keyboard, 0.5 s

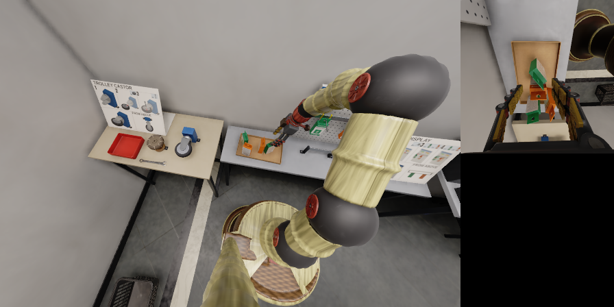R 264 771 464, -24 97 5, -18 0 -98, 68. Base. Camera 944, 0 90 43, 100 0 0

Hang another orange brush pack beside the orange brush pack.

> a33 f57 w7 q1
